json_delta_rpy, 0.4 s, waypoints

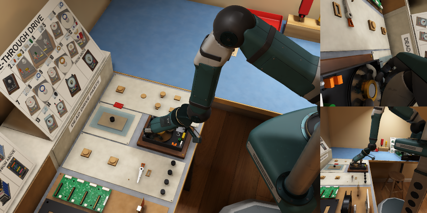R 390 369 32, 43 -8 -90, 18 98 0, 24, tips 16 19 107, 16 74 108, 6 43 74. Base. Camera -340 606 1145, 59 -19 -79, -31 -95 0

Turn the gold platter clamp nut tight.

{"arm": {"position": {"x": 0.0, "y": -0.4, "z": -0.4}, "grip": 0.16, "thumb": {"thumb_x": 0.5, "thumb_y": 5.4, "thumb_z": -0.9}, "index": {"index_x": 0.8, "index_y": -8.8, "index_z": 0.0}, "middle": {"middle_x": 0.0, "middle_y": 0.0, "middle_z": 0.1}}}
